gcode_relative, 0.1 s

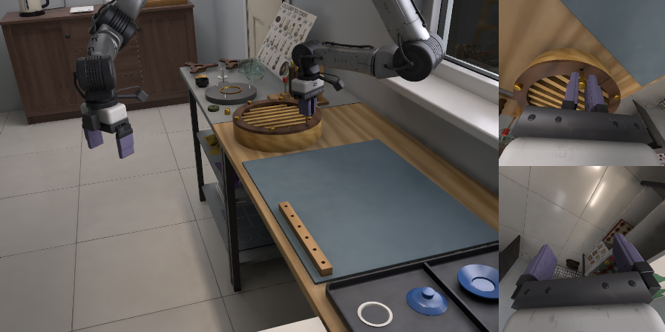R 558 -85 198, 0 0 -100, 0 100 0, 94. L -31 113 120, 0 0 -100, 99 -17 0, 14. Base. Camera 1213 772 669, -72 -51 -46, -56 83 -4

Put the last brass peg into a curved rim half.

T2 G91 G1 X-0.1 Y0.1 Z-4.3 A0.0 B0.0 C0.0 S0.2
